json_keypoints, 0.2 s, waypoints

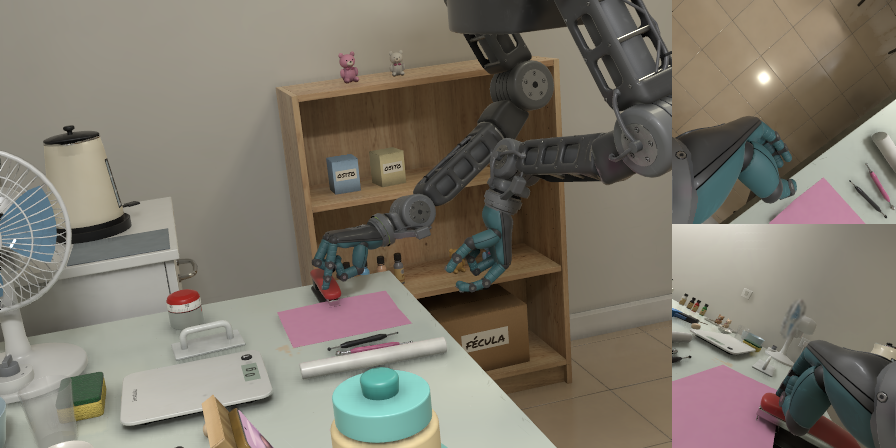R 359 -63 69, 57 23 -79, 80 7 60, 0, tips 21 45 80, 17 49 125, 6 44 74, -10 40 66. L 143 48 82, 89 -4 -46, 46 -2 89, 25, tips 15 -27 124, 24 -67 125, 7 -67 125, -10 -40 66. Base. Camera 567 1356 583, -16 -95 -27, -97 20 -11
{"right": {"points": [290.8, -91.3, 163.6, 351.3, -64.1, 63.0, 367.2, -62.7, 75.0], "thumb": [20.9, 44.5, 80.0], "index": [17.0, 48.7, 124.8], "middle": [6.3, 43.6, 74.4], "ring": [-10.1, 40.1, 66.4]}, "left": {"points": [36.9, 52.2, 137.7, 153.6, 47.3, 102.4, 133.0, 48.2, 62.6], "thumb": [14.9, -27.1, 124.1], "index": [23.6, -67.0, 125.5], "middle": [6.5, -66.8, 125.0], "ring": [-9.9, -40.1, 66.0]}, "base": [0.0, 0.0, 0.000]}

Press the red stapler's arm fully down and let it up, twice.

{"right": {"points": [285.7, -93.1, 163.9, 342.6, -67.1, 61.0, 358.9, -65.5, 72.4], "thumb": [20.9, 44.6, 79.8], "index": [21.1, 30.4, 116.6], "middle": [6.3, 43.8, 74.3], "ring": [-9.8, 40.1, 67.1]}, "left": {"points": [34.9, 51.8, 138.1, 151.7, 46.9, 102.7, 130.9, 47.8, 62.7], "thumb": [15.0, -26.9, 124.1], "index": [23.5, -67.0, 125.4], "middle": [6.5, -66.9, 125.0], "ring": [-9.9, -40.4, 65.7]}, "base": [0.0, -0.2, 0.000]}
